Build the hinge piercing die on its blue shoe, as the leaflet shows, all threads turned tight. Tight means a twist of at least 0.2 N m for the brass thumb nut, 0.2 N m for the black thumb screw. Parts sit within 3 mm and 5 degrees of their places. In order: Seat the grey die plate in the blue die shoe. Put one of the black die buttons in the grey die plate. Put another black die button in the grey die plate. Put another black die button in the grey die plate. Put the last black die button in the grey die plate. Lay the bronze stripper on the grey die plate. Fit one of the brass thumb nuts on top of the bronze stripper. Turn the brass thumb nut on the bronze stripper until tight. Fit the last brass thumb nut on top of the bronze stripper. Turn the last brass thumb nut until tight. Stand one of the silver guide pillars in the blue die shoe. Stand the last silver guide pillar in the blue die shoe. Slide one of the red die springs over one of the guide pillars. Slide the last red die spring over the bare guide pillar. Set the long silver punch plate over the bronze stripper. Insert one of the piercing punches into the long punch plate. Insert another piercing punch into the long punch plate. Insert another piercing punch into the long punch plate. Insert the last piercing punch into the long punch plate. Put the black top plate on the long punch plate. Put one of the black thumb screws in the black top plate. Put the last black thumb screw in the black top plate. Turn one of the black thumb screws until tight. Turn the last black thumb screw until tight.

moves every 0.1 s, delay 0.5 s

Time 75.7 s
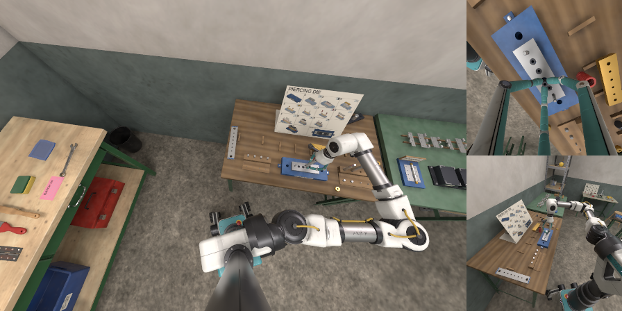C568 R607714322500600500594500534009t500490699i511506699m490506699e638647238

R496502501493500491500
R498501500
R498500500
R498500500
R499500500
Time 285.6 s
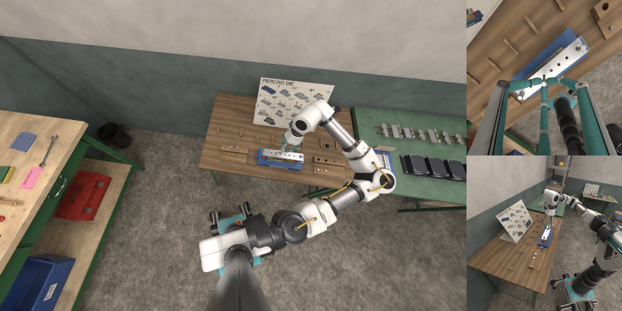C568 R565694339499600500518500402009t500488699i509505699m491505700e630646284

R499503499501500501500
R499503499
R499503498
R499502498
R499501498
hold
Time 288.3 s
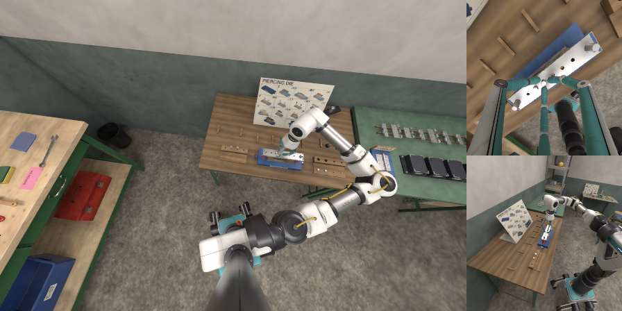C568 R565705339498600502518502402019t500484699i514508700m486508700e632647281

R467464507t500498500
R450475511500500499500e474490548
R439490513
R434502514499500499500
R432507515
R432509515
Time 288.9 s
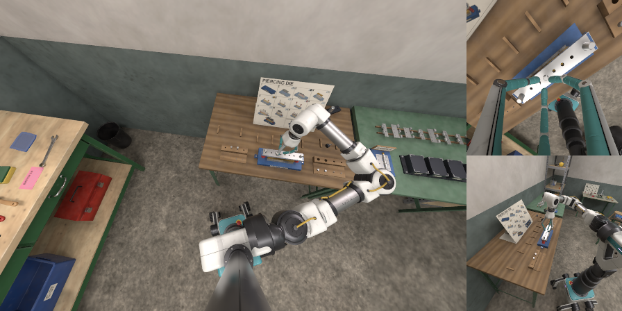C568 R560696341498600502518502402023t500482699i516509700m484509700e629646287

R431509515500500500500e454497546
R431509514
R433510514
R437518513500500500500
R445526512
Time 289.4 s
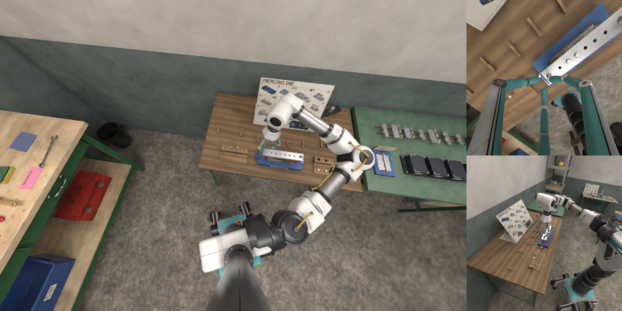C568 R534695347500600501518501402024t500482699i516509700m484509700e613643310

R462531507
R479530503
R492520500
hold
R499503499
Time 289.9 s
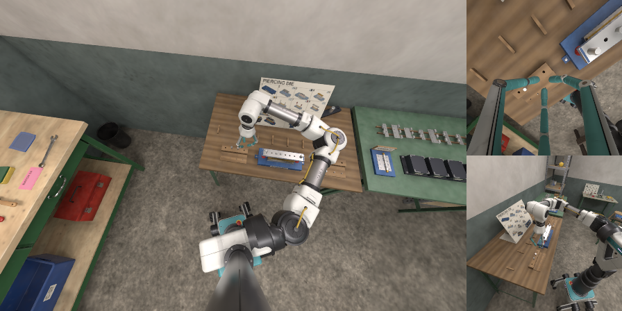C568 R506703354501600499518499402024t500482699i516509700m484509700e591643327

hold
hold
hold
R499504499
R499510499
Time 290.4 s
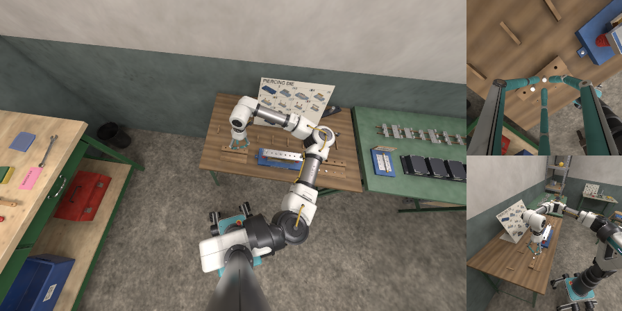C568 R503710355500600500518500402024t500482699i516509700m484509700e588647330

R499515498
R500515498
R500511498
hold
hold
R499499499t500502500i497498500m503498500
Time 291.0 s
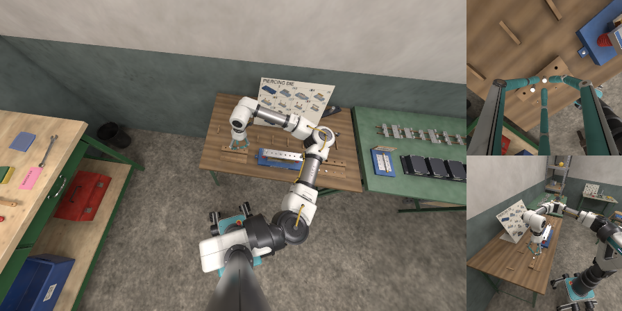C568 R503712355500600500518500402024t500482699i516509700m484509700e588648330

Rt500505500i495497500m505497500
Rm505497500
Rt500505500i495497500m505497500
Rt500505500i495497500m505497500
Ri495497500m505497500
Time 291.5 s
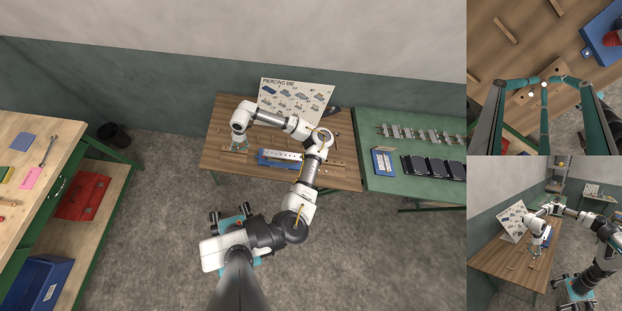C568 R503716354500600500518500402024t500482699i516509700m484509700e588649329

Rt500502499i496497498m505497498
Rt500505498i492495496m508495496
R499499499i492496496
Rm507496497
Ri493497497
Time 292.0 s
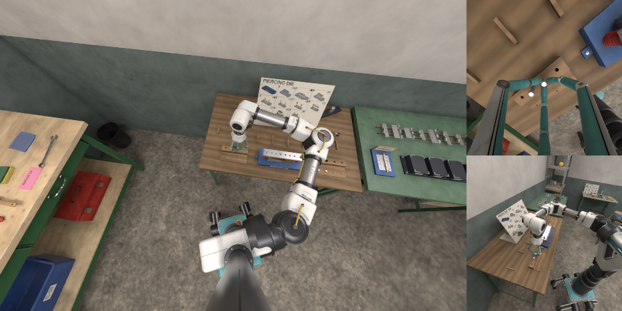C568 R503716354500600500518500402010t500488700i510506700m490506701e588649330

hold
hold
R499490499
R499480499
R500468499e501485499
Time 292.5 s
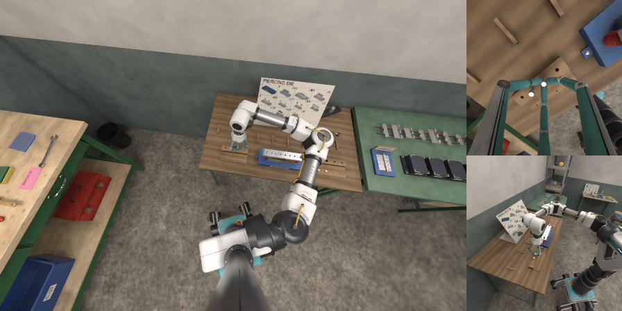C568 R503716354500600500518500402009t500488699i509505700m491505700e588649330

R504461499e503482498
R517458502e514483492
R533460505e524487486
R548467508e536490478
R558475508
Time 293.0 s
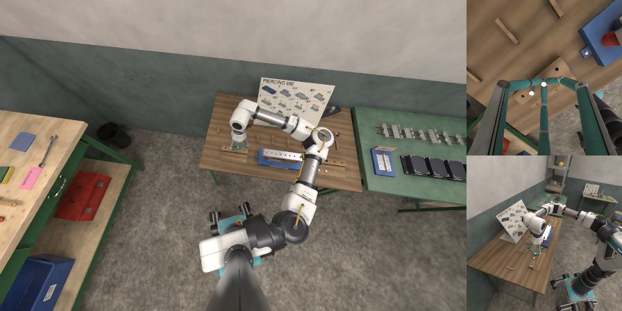C568 R503711354500600500518500402009t500488699i509505699m491505700e588647330

R563481503
R564484497
R563484488
R561484481
R559484475i494496498
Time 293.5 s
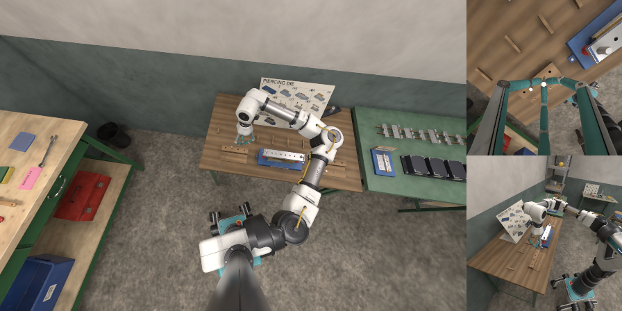C568 R514697357500600500518500402009t500488699i509505699m491505700e598641323

R558484471
R557484470
R557486469
R555495471
R549506473
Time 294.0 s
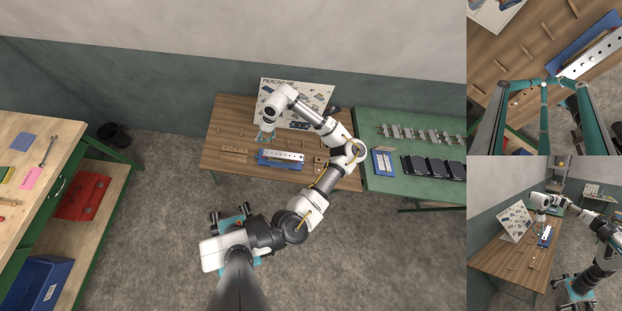C568 R541691353499600500518501402009t500488699i509505699m491505700e616642307

R534517480
R518521489
R506517495
hold
hold
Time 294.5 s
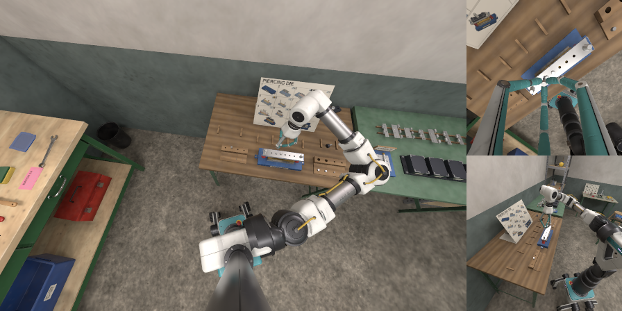C568 R564687342499600501518501402009t500488699i509505700m491505700e630644285

hold
hold
R499500499501500501500
R500502499502500502500
R500503499
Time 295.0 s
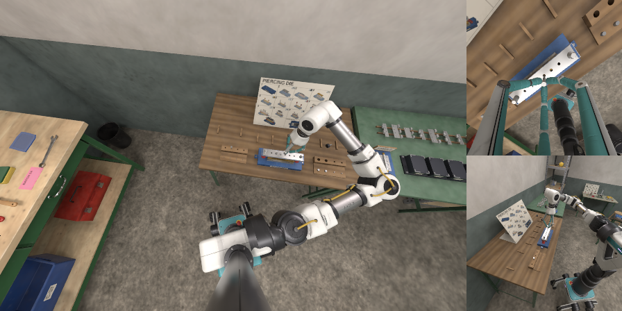C568 R571693338500600500518500402009t500488699i509505700m491505700e632646279

R500503498
R499503499501500500500
R499503499
R499502499
hold
hold
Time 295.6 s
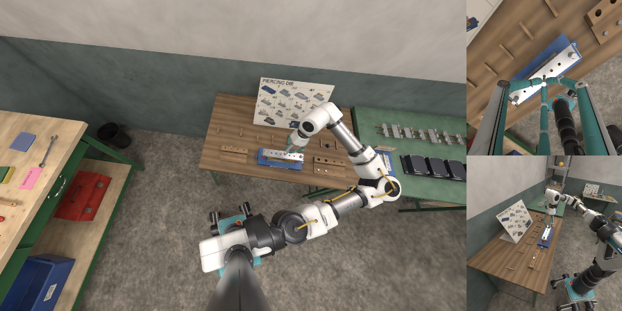C568 R571695338498600502518502402009t500488699i509505700m491505700e633646277

hold
R499508498
R499516498
R499520498
R500517499
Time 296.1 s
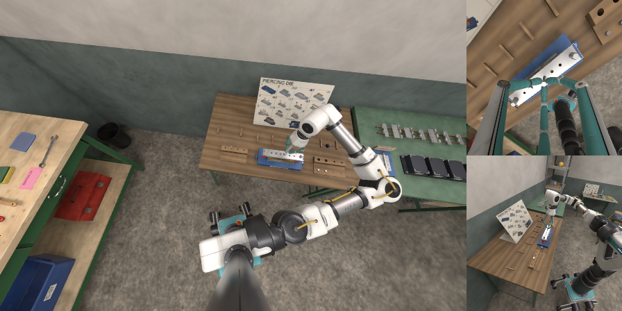C568 R571696338498600502518502402009t500488699i509505700m491505700e633647277

R499512499
R499509499t500504498i495498498m505496498
Rt500501499i498499499m502499499
Rt500499500i501500500m499500500
Rt500499500i501500500m499501500
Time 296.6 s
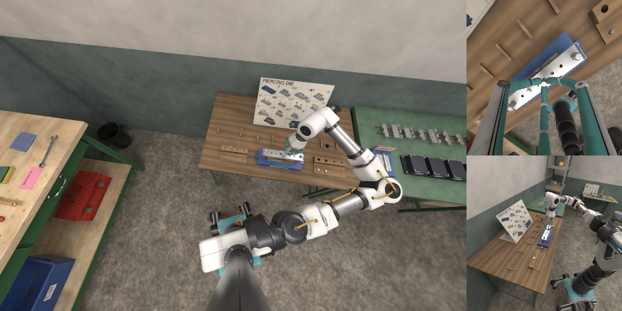C568 R571702338498600502518502402009t500488699i509505700m491505700e634647275

Rt500498500i502501500m498501500
Rt500497500i502501500m498501500
Rt500496500i504502500m497502500
Rt500498501i503502500m497502500
hold
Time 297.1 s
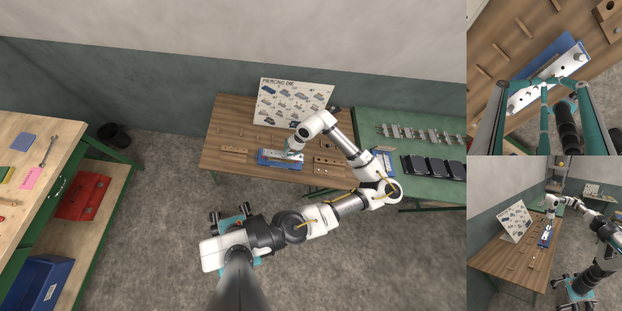C568 R571704338498600502518502402012t500487699i511505700m490506700e634647275

Rt500501500
hold
hold
R499488499
R496477501t500498500i501501500m498501499
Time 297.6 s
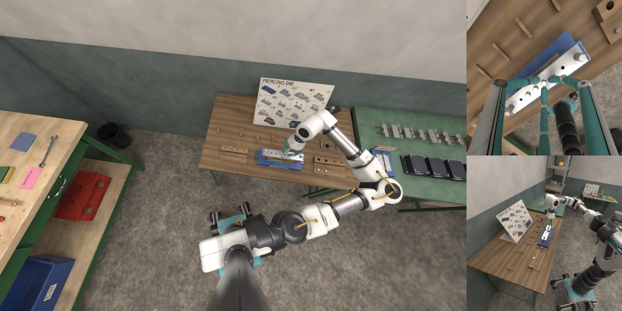C568 R571704338498600502518503402020t500484700i515508700m486508700e634647275

R484468509
R470467518t500498500m499501500
R455480528e476492552
R446495533499500499500e470492557
R441508531e466494556
R437513527e462496554
R434515520e461498549
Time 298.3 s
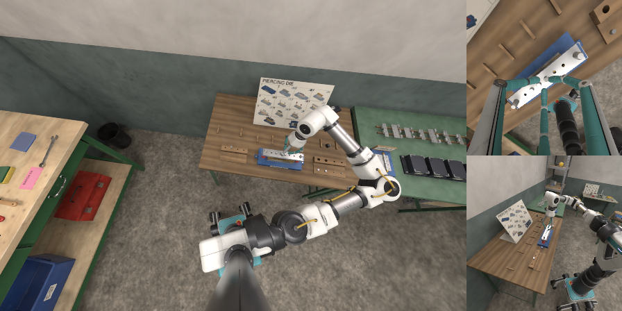C568 R567696341498600502518503402023t500482699i515509700m484509699e631646282

R432515513e460499545
R431515507500500500500
R431516503
R431515501
R431515499
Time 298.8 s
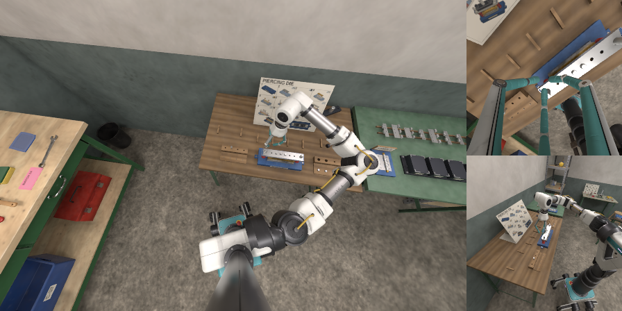C568 R541699354499600501518501402024t500482699i516509700m484509700e617644306

R431515499
R433514499500500500500e449504529
R443512499e455502523
R457509498
R474504498
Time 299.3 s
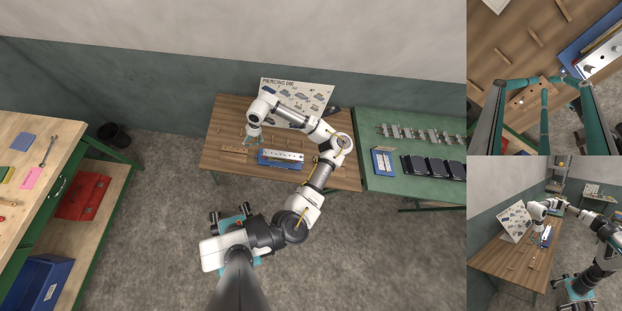C568 R513706356500600500518500402024t500482699i516509700m484509700e597644324

R488501499
hold
hold
hold
hold
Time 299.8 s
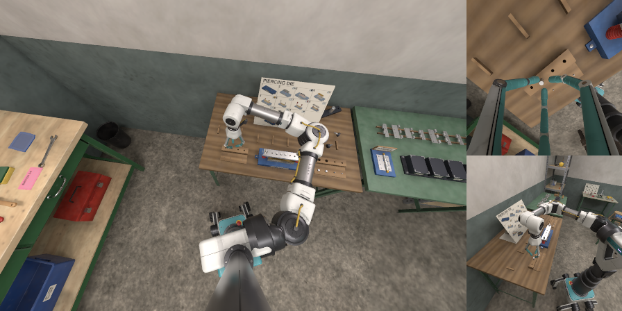C568 R494710356500600500518500402024t500482699i516509700m484509700e580645333

R499505498
R499511498
R500516498
R500515498
R500510499
R499505499
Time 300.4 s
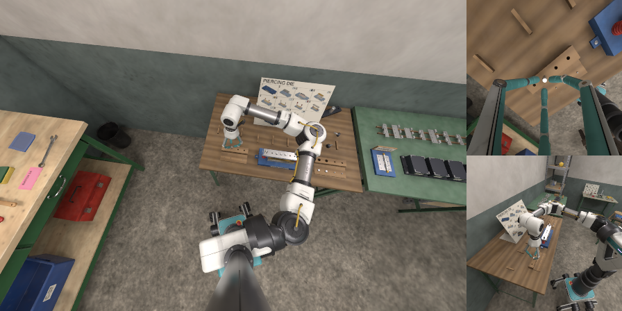C568 R493710356500600500518500402024t500482699i516509700m484509700e579645334

hold
Rt500503500i497498500m503498500
Rt500505500i495497500m505497500
Rt500505500m505497500
Rt500505500i495497500m505497500
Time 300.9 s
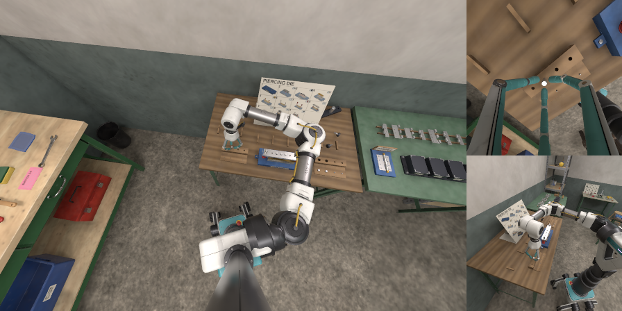C568 R493716356500600500518500402024t500482699i516509700m484509700e579648333

Rt500505500i495497500m505497500
Rt500505500i495497500m505497500
Rt500503498i495497497m506497497
Rt500505498i492496496m508495496
hold
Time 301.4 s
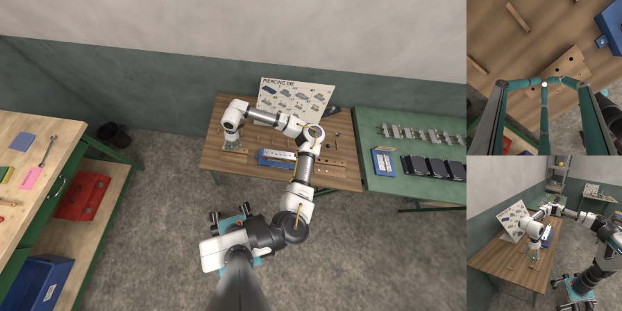C568 R493716356500600500518500402013t500487699i511506700m489506700e579648333

Rt500505498
Rm507496497
hold
hold
R499489499
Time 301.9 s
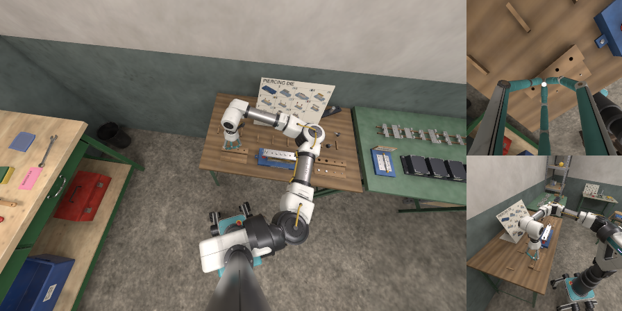C568 R493716356500600500518500402009t500489699i509505700m491505700e579648333

R500479499
R500466499
R503457498
R512449498
R525447498
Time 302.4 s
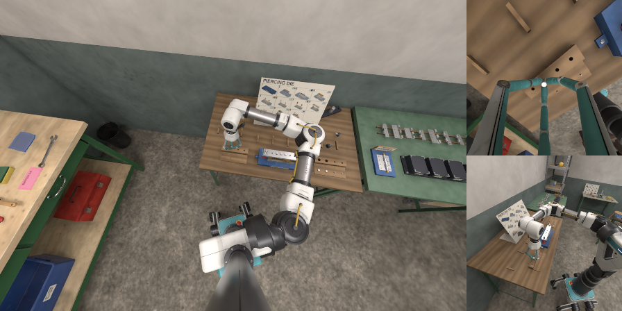C568 R493716356500600500518500402009t500489699i509505700m491506700e579648333

R542456498
R555469498
R565482498e553496470
R568490498
R569493497
